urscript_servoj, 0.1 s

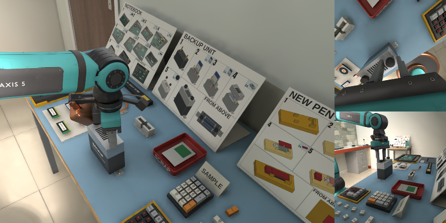R joints 22 -5 108 0 77 -155, 563 -201 131, 0 0 -100, -73 -68 0, 34. Camera 186 -557 651, 70 35 -63, 50 -86 8
servoj([0.3824, -0.0861, 1.8852, 0.0029, 1.3364, -2.7078])
rq_move(175)

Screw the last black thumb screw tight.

servoj([0.3827, -0.0823, 1.8816, 0.0023, 1.3456, -2.7197])
rq_move(254)
